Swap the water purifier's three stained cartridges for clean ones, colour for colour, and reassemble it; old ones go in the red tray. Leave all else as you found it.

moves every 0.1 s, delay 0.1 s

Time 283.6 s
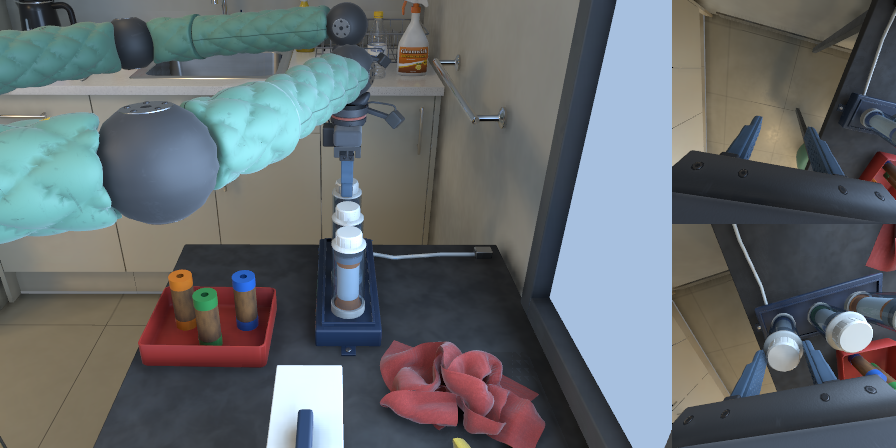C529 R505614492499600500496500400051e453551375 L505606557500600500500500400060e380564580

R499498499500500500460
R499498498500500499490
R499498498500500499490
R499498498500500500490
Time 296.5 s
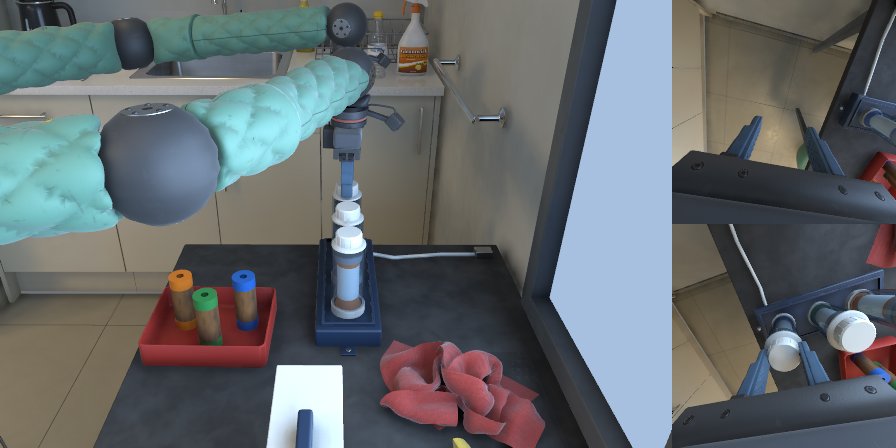C529 R505615492499600500488500401040e453552375 L505606557500600500500500400060e380564580

R499498499500554499500
R499498499500556500500
R499498499500556500500
R499498499500556500500
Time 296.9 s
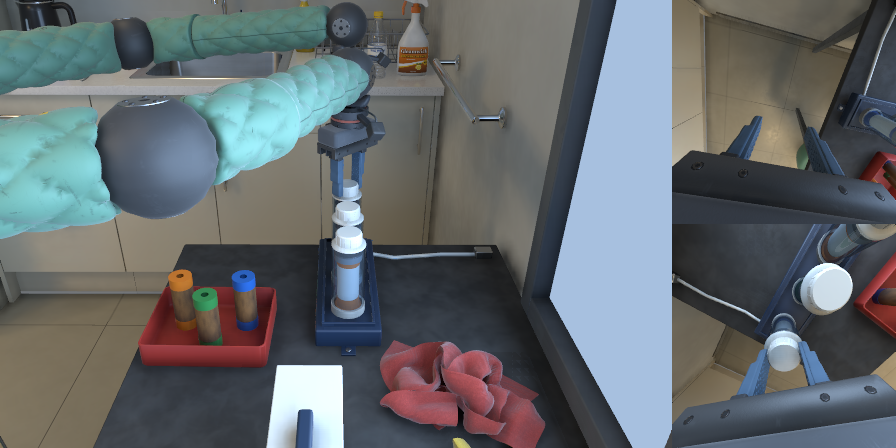C529 R505615492499600500422500438040e453550375 L505606557500600500500500400060e380564580

R499498499500554500500
R499498499499555500500
R499498499499556500500
R499498499499555500500
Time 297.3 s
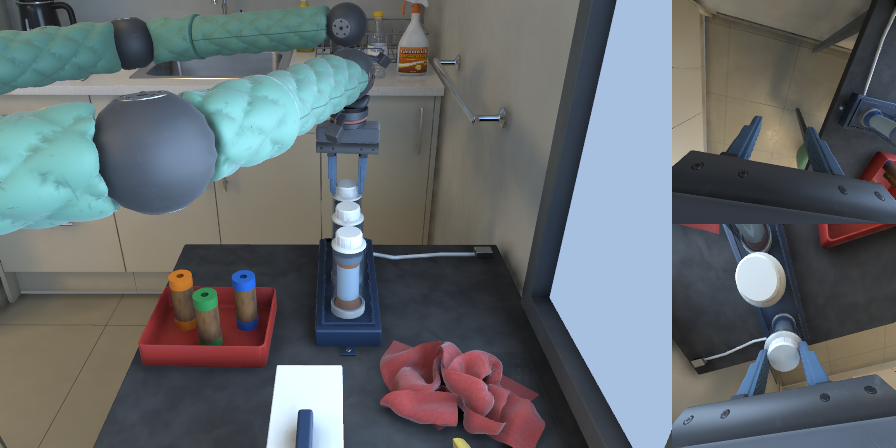C529 R505615492500600500401500517040e453548376 L505606557500600500500500400060e380564580

R499498499500555500500
R499498499500555500500
R499498499499555500500
R499498498499554500500
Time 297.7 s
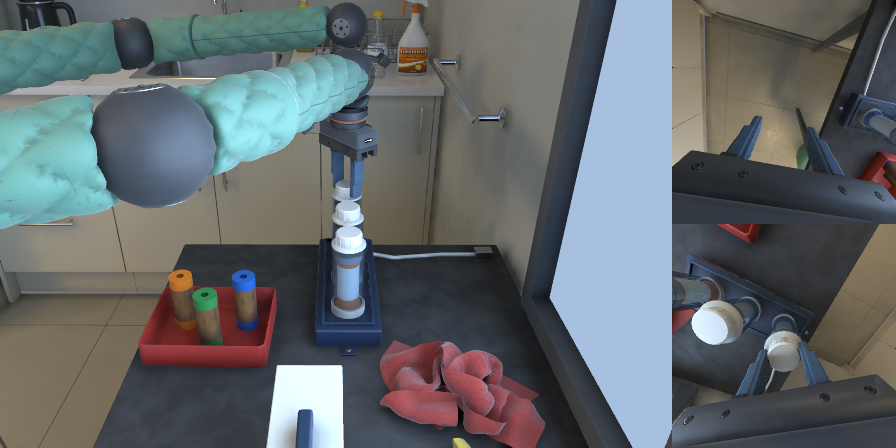C529 R505615492500600500447500585040e452547376 L505606557500600500500500400060e380564580

R499498498500555500500
R500498498499556500500
R500498498499555500500e496500517
R499498498499554500500
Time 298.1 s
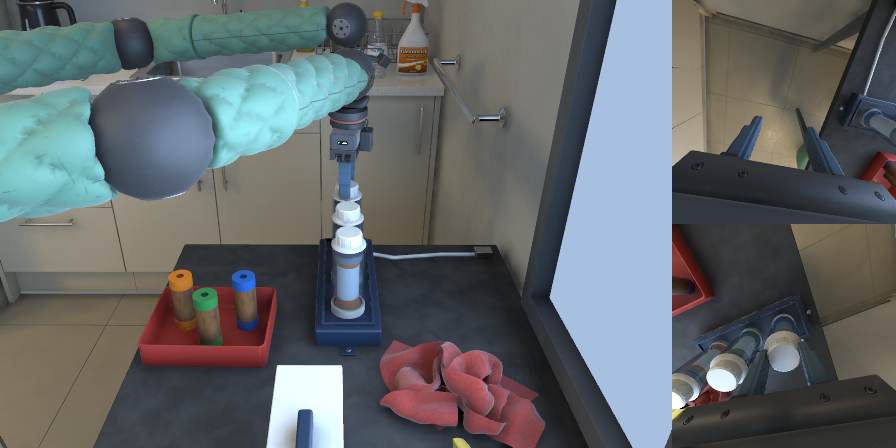C529 R505616492500600500527500596040e452545376 L505606557500600500500500400060e380564580

R499498498499555500500
R499498498499555500500
R499498498499554500500
R499498498499543501500
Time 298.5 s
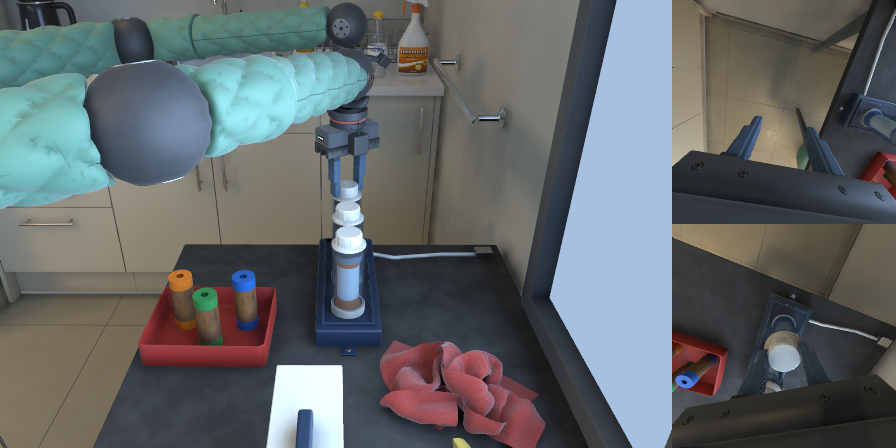C529 R505616492500600501589500546040e452541376 L505606557500600500500500400060e380564580

R499498498499521501500
R499498498500508500490
R499498499500503500490
R499498499500502500490
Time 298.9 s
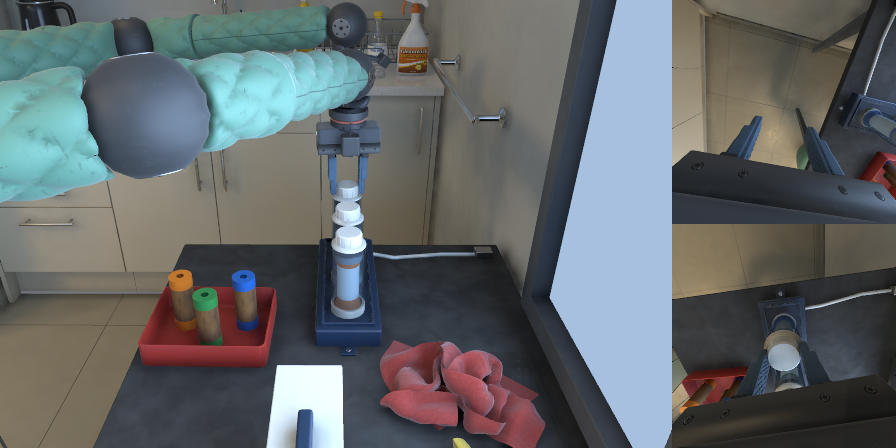C529 R505616492500600500600500510041e451540377 L505606557500600500500500400060e380563580

hold
hold
hold
R499498499500502500513
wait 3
